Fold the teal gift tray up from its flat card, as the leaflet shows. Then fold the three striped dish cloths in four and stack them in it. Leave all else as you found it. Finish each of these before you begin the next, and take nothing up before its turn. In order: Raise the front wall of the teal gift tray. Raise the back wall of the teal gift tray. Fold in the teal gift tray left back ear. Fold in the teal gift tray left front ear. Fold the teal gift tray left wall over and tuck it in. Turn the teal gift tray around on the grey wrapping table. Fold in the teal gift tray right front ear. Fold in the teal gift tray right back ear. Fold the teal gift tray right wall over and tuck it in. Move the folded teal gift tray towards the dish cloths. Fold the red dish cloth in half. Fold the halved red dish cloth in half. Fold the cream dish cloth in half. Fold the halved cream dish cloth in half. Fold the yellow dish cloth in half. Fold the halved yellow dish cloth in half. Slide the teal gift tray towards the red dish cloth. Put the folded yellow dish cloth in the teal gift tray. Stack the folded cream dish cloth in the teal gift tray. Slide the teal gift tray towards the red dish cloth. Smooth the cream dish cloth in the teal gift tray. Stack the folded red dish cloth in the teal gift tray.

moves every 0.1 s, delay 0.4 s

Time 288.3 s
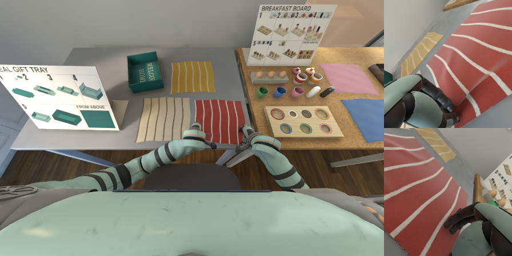C565 R561648308500600506507495600052t512507604i518571606m503572605e597612219 L506648311500600500496500400000t512465603i515455604m503454604e437620259 E500560

Rt501503500i500498500
R500501502t501501500m500499500
R500501503t501508499i500496499m500497499 L500502500
R500500502t501503500i500497500m500497500
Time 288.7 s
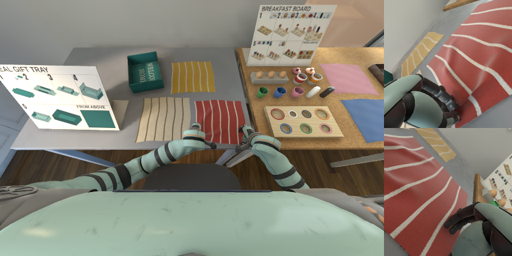C564 R561648308500600505507495600052t512507604i518571606m503571605e598612219 L506648312500600500496500400000t514465604i521455604m503454605e438620259 E500560

R500500502t500505500i500495500m500495500
R500500502t500504500i500495500m500496500
R500500502i500495500m500495500
R500500502t500505500i500495500m500495500 L500501499
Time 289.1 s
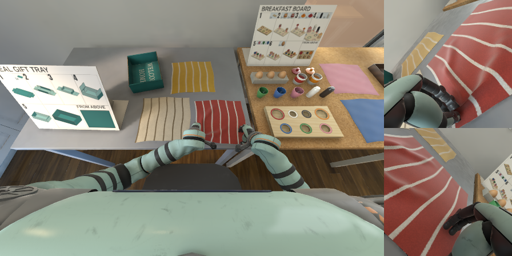C564 R561648309500600505507495600047t512509604i518568605m503569605e597612220 L506648312500600500496500400000t514465603i521455604m503454604e438620259 E500560

R500500503t500509500i500495500m500495500
Rt500505500i500495500m500495500 L500502500
R499500502t500509500i500495500m500495500
R499500502t500504500i500495500m500495500
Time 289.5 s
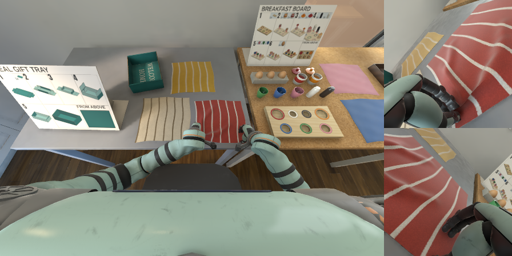C564 R561648309500600505507495600036t512513604i518561605m503562605e597612221 L506648312500600500496500400000t514465603i521455604m503454604e438620259 E500560

R500501502t500509500i500495500m500495500
R500501502t500505500i500495500m500495500 L500501500
R500501502i500494500m500495500
R500501502t500505500m500495500 L500502500
